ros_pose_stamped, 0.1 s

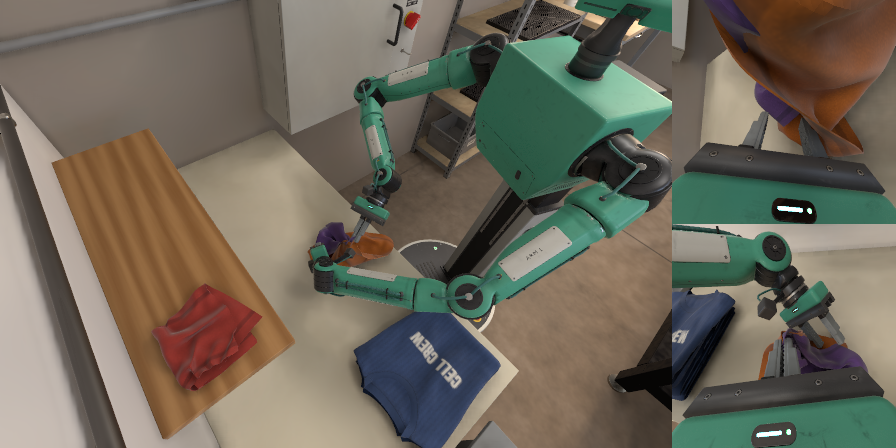R 546 -11 943, 64 51 -57, 62 -79 -1, 3. L 646 -53 834, -16 -75 -64, -17 66 -73, 46. Base. Camera 818 473 1776, -22 -54 -81, -95 31 5
right_pose: {position: {x: 0.5461, y: -0.0113, z: 0.9434}, orientation: {x: -0.839, y: -0.288, z: -0.435, w: 0.155}}
right_gripper: {position: 0.0026}
left_pose: {position: {x: 0.6460, y: -0.0534, z: 0.8338}, orientation: {x: 0.044, y: -0.905, z: 0.408, w: 0.109}}
left_gripper: {position: 0.0459}
base: {forward: 0.0000, left: 0.0000, turn_left: 0.000}

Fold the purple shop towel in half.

right_pose: {position: {x: 0.5461, y: -0.0112, z: 0.9434}, orientation: {x: -0.839, y: -0.289, z: -0.435, w: 0.155}}
right_gripper: {position: 0.0005}
left_pose: {position: {x: 0.6437, y: -0.0663, z: 0.8255}, orientation: {x: 0.044, y: -0.906, z: 0.408, w: 0.108}}
base: {forward: -0.0002, left: 0.0000, turn_left: 0.000}
